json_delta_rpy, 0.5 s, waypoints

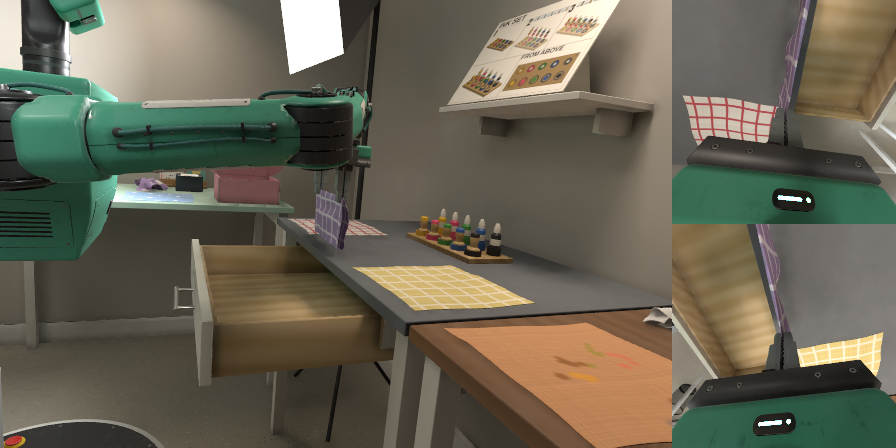R 633 -4 937, 0 0 -100, 100 -3 0, 2. L 638 179 936, 0 0 -100, -100 4 0, 2. Base. Camera 281 -927 1040, 35 92 -17, 94 -34 8

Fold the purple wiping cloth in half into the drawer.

{"right": {"position": {"x": -56.5, "y": 20.2, "z": -10.0}, "rotation": {"roll": 0.4, "pitch": 0.3, "yaw": -1.2}, "grip": 0.00}, "left": {"position": {"x": -56.5, "y": 20.2, "z": -10.0}, "rotation": {"roll": -0.2, "pitch": 0.2, "yaw": -0.9}, "grip": 0.00}, "base": {"forward": -0.8, "left": 0.1, "turn_left": 0.0}}
